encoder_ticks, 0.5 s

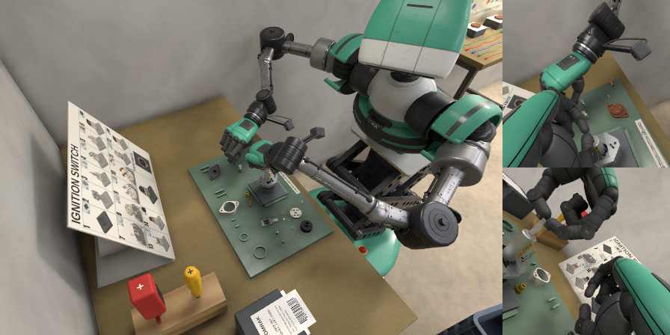R joints 104 67 -95 126 16 -35 63, 597 -119 91, 60 14 -79, 64 50 58, 2, tips 17 34 107, 19 59 108, 6 44 74, -10 40 66, -21 39 60. L joints 93 27 -61 87 104 -77 -23, 528 -27 122, -17 -12 -98, -13 99 -10, 0, tips 19 -37 105, 19 -53 107, 7 -45 63, -10 -43 56, -22 -42 51. Torso joints 129. Base. Camera 851 440 745, -34 -58 -74, -87 50 0
3228,2811,968,3486,2231,1649,2760,2,17,34,107,19,59,108,6,44,74,-10,40,66,-21,39,60,3111,2358,1356,3033,3233,1167,1781,0,19,-37,105,19,-53,107,7,-45,63,-10,-43,56,-22,-42,51,129,0,0,2048

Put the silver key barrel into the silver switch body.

3229,2810,968,3485,2233,1649,2760,3,17,34,106,18,59,108,6,44,75,-10,40,66,-21,39,59,3096,2360,1351,3034,3227,1174,1772,0,18,-44,103,20,-46,105,7,-45,63,-10,-43,56,-22,-42,51,128,0,0,2048
